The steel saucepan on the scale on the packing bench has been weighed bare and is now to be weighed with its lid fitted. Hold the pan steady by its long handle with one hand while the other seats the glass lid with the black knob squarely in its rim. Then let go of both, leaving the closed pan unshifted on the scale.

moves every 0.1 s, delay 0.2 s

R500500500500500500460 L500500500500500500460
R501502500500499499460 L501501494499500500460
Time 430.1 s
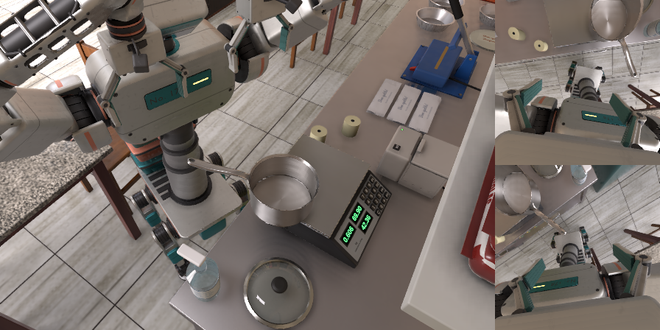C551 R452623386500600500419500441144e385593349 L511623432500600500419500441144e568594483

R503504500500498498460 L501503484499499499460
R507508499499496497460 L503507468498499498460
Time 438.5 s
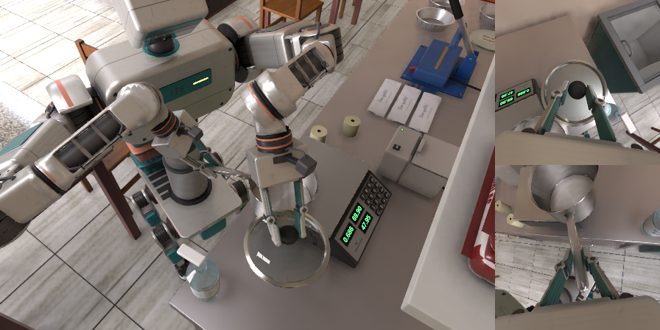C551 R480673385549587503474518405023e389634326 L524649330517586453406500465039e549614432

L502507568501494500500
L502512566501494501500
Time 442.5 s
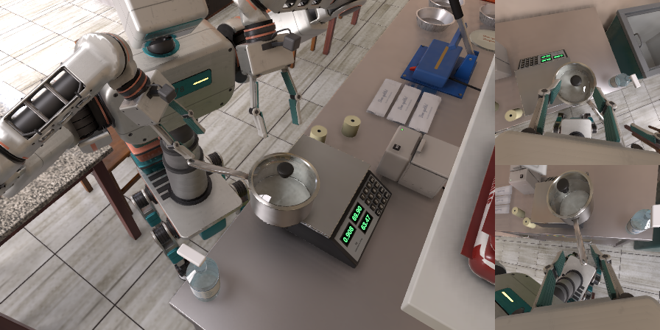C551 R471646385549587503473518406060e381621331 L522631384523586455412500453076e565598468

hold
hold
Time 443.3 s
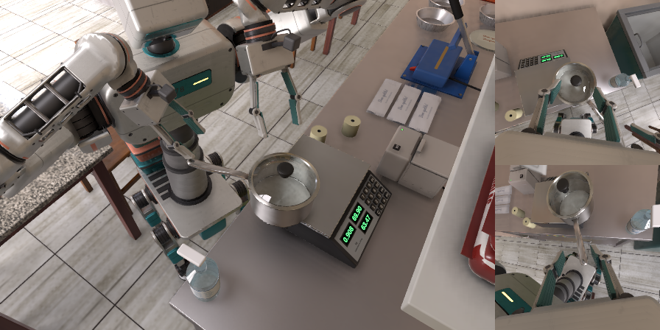C551 R471646385549587503473518406060e381621331 L522631384523586455412500453076e565598468

hold
hold
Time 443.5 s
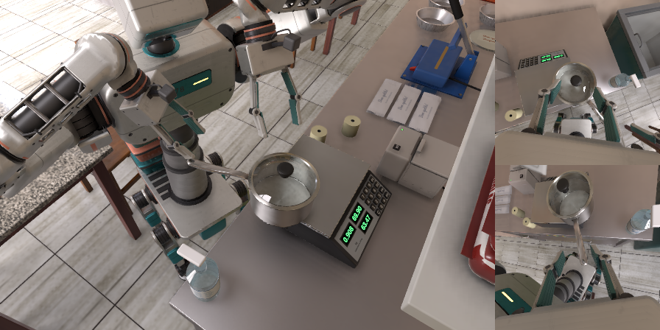C551 R471646385549587503473518406060e381621331 L522631384523586455412500453076e565598468

hold
hold
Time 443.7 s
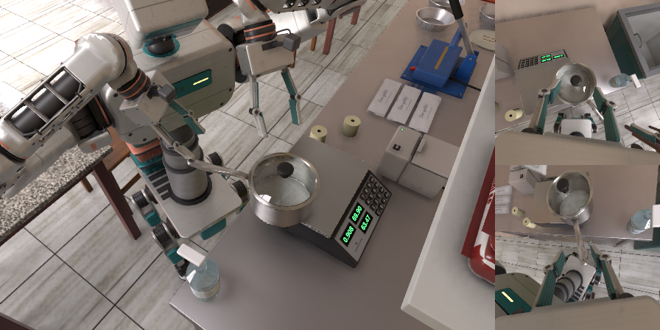C551 R471646385549587503473518406060e381621331 L522631384523586455412500453076e565598468

done
